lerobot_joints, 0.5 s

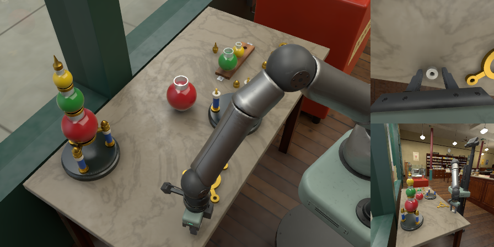R joints -54 47 14 102 -18 33 49, 270 470 14, 0 0 -100, 50 -87 0, 46. Torso joints 438. Base. Camera -106 814 1085, 49 -41 -77, -67 -74 -3
{"j1.pos": -53.6, "j2.pos": 47.3, "j3.pos": 13.6, "j4.pos": 101.8, "j5.pos": -18.5, "j6.pos": 33.2, "j7.pos": 48.7, "grip.pos": 42, "t1.pos": 438.3, "forward.pos": 0.0, "left.pos": 0.0, "turn_left.pos": 0.0}

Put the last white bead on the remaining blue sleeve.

{"j1.pos": -53.1, "j2.pos": 45.5, "j3.pos": 14.1, "j4.pos": 102.2, "j5.pos": -18.0, "j6.pos": 34.5, "j7.pos": 48.3, "grip.pos": 0, "t1.pos": 438.4, "forward.pos": 0.1, "left.pos": -0.1, "turn_left.pos": 0.0}
